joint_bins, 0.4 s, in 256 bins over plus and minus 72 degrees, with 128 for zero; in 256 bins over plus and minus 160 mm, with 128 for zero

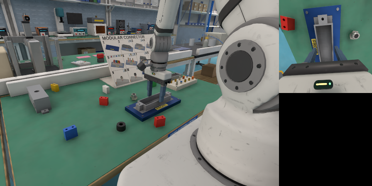R joints 27 34 126 1 20 -119, 431 -186 50, 0 1 -100, 100 1 0, 61. Torso joints 529. Base. Camera 26 275 346, 67 -61 -42, -66 -75 4

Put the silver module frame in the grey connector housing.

133 124 119 127 141 124 129 128 128 128 128
